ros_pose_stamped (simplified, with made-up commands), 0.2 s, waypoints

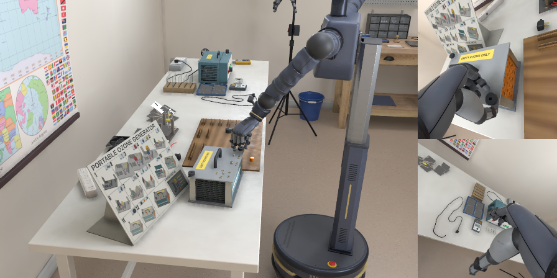R 362 -411 544, 0 0 -100, 100 0 0, 96, tips 15 -12 123, 21 106 124, 4 106 125, -13 107 122, -28 104 102. L 346 551 132, 1 -1 -100, -73 -68 0, 20, tips 15 -23 124, 15 -72 126, 7 -44 74, -10 -40 66, -22 -39 59. Base. Camera -58 2094 909, 30 -86 -42, -94 -33 0
right_pose: {position: {x: 0.3623, y: -0.4113, z: 0.5445}, orientation: {x: -0.707, y: -0.707, z: 0.000, w: 0.000}}
right_gripper: {position: 0.0960}
right_thumb: {thumb_x: 0.0149, thumb_y: -0.0120, thumb_z: 0.1231}
right_index: {index_x: 0.0211, index_y: 0.1056, index_z: 0.1242}
right_middle: {middle_x: 0.0039, middle_y: 0.1063, middle_z: 0.1253}
right_ring: {ring_x: -0.0125, ring_y: 0.1067, ring_z: 0.1216}
right_little: {little_x: -0.0282, little_y: 0.1044, little_z: 0.1022}
left_pose: {position: {x: 0.3462, y: 0.5510, z: 0.1324}, orientation: {x: 0.917, y: -0.400, z: 0.005, w: 0.001}}
left_gripper: {position: 0.0203}
left_thumb: {thumb_x: 0.0147, thumb_y: -0.0226, thumb_z: 0.1244}
left_index: {index_x: 0.0150, index_y: -0.0719, index_z: 0.1258}
left_middle: {middle_x: 0.0066, middle_y: -0.0439, middle_z: 0.0742}
left_ring: {ring_x: -0.0097, ring_y: -0.0405, ring_z: 0.0657}
left_little: {little_x: -0.0215, little_y: -0.0390, little_z: 0.0595}
base: {forward: 0.0000, left: 0.0000, turn_left: 0.000}

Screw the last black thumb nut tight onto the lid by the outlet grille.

right_pose: {position: {x: 0.3614, y: -0.4109, z: 0.5449}, orientation: {x: -0.707, y: -0.707, z: 0.000, w: 0.000}}
left_pose: {position: {x: 0.3454, y: 0.5501, z: 0.1322}, orientation: {x: 0.951, y: -0.310, z: -0.001, w: 0.000}}
left_gripper: {position: 0.0212}
left_thumb: {thumb_x: 0.0146, thumb_y: -0.0227, thumb_z: 0.1244}
left_index: {index_x: 0.0152, index_y: -0.0726, index_z: 0.1258}
left_middle: {middle_x: 0.0066, middle_y: -0.0438, middle_z: 0.0747}
left_little: {little_x: -0.0212, little_y: -0.0392, little_z: 0.0590}
